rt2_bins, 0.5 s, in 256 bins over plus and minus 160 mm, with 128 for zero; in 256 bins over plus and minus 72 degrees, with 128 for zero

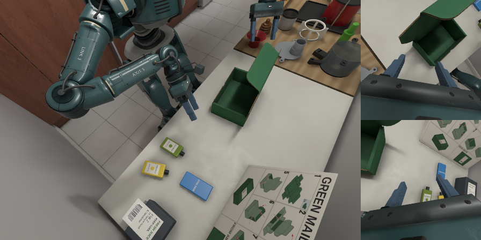R 402 -256 173, 63 -18 -76, 41 -75 52, 74. L 443 175 218, 34 -42 -84, -74 -68 4, 74. Base. Camera 600 -526 710, -35 35 -87, 79 61 -8

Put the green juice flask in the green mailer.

0 114 76 110 147 148 108 84 166 138 142 125 125 93 83 128 128 128
